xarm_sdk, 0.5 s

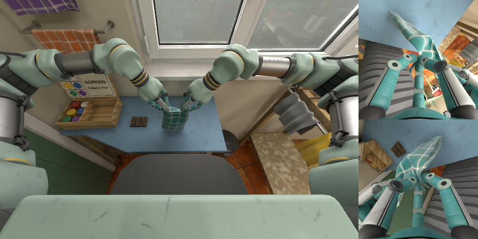R 437 -22 232, 5 53 -85, -89 -36 -27, 0, tips 0 -5 148, 10 7 148, -6 3 148. L 440 57 230, 2 -44 -90, 87 -44 23, 0, tips 0 6 148, 9 -6 149, -7 -2 148. Base. Head 0 54. Camera 99 0 619, 58 0 -82, 0 -100 0
right.set_servo_cartesian([436.9, -22.0, 232.2, -162.0, 27.0, -59.6])
right.set_gripper_position(0)
right.move_thumb(0.0, -5.0, 148.2)
right.move_index(10.1, 6.9, 148.4)
right.move_middle(-5.7, 3.4, 148.3)
left.set_servo_cartesian([439.9, 57.4, 230.2, 165.7, 21.7, 57.5])
left.set_gripper_position(0)
left.move_thumb(0.0, 5.6, 148.4)
left.move_index(8.5, -5.8, 149.5)
left.move_middle(-7.0, -2.0, 147.9)
base.move(0.0, 0.0, 0.0)
head.move(-0.1, 54.4)

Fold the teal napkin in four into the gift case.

right.set_servo_cartesian([434.4, -4.4, 313.6, -161.3, 22.1, -61.9])
right.set_gripper_position(120)
right.move_thumb(0.0, 15.7, 135.6)
right.move_index(-15.3, -8.9, 130.7)
right.move_middle(18.1, -10.4, 130.1)
left.set_servo_cartesian([442.8, 72.7, 312.2, 166.7, 13.9, 53.4])
left.set_gripper_position(126)
left.move_thumb(0.0, -15.1, 136.3)
left.move_index(-18.9, 11.0, 130.3)
left.move_middle(16.1, 9.4, 131.1)
base.move(0.0, 0.1, 0.0)
